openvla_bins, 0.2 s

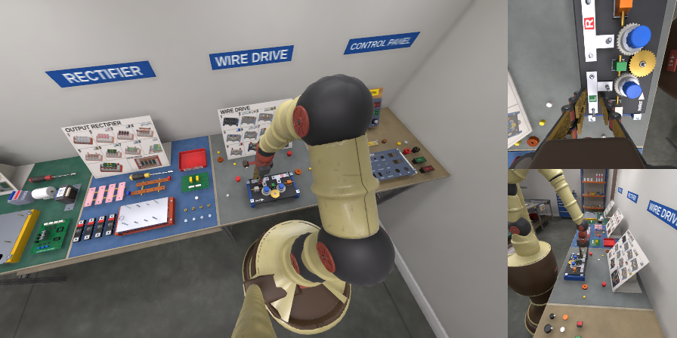R 26 55 907, -10 52 85, 21 84 -49, 29. Base. Camera 1730, 0 -51 -86

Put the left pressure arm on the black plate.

131 121 118 128 127 126 66 128 128 128
